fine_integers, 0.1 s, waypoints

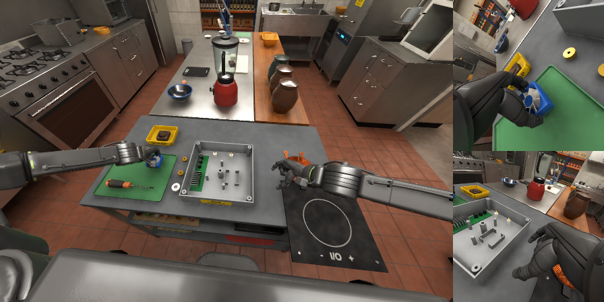R 401 -140 152, -6 43 -90, 99 15 0, 40, tips 13 3 105, 12 75 105, 6 36 62, -9 34 55, -18 33 50. L 489 378 54, 0 15 -99, -100 1 0, 55, tips 13 -7 105, 20 -75 106, 5 -74 105, -8 -33 49, -18 -33 44. Base. Head 6 51. Camera 129 8 624, 62 6 -78, 10 -99 0
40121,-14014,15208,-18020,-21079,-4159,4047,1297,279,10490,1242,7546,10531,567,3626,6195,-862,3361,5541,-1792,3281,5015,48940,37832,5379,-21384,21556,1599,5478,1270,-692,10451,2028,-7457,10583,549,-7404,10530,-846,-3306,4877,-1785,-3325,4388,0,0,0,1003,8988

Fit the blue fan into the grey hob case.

40113,-14037,15211,-18067,-21046,-4123,4008,1294,289,10491,1246,7564,10530,568,3627,6205,-883,3376,5495,-1749,3291,4985,48868,37057,10499,-21375,21583,1601,3992,1326,-2812,10164,1939,-6595,10584,521,-6218,10344,-858,-3369,4828,-1780,-3423,4296,-4,-36,-2,1000,8989
